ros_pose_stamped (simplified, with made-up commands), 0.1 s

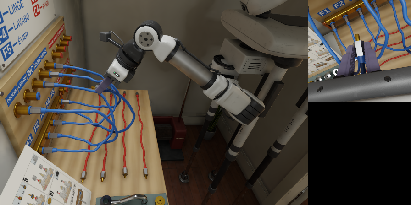R 780 224 360, 56 -15 -82, -25 -97 0, 18. Camera 737 754 709, -19 -78 -60, -98 15 12
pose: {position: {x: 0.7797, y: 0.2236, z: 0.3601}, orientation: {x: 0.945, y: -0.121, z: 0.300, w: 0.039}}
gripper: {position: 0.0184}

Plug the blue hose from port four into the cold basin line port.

pose: {position: {x: 0.8406, y: 0.2306, z: 0.3651}, orientation: {x: 0.951, y: -0.052, z: 0.304, w: 0.012}}
gripper: {position: 0.0000}
